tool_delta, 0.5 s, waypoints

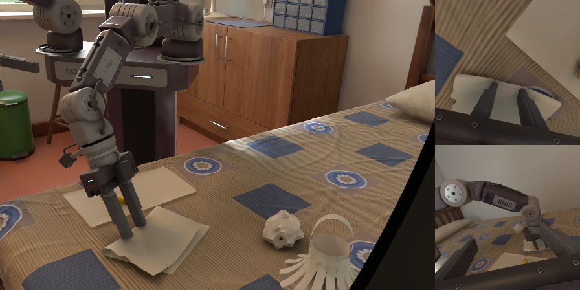R -435 236 901, 96 7 -27, -27 11 -95, 110. L -152 494 717, 37 91 -16, 41 0 91, 37. Camera 1112, 2 39 92, 100 -4 0

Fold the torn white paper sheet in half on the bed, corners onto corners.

R500499500500500500500 L492500480500500500534
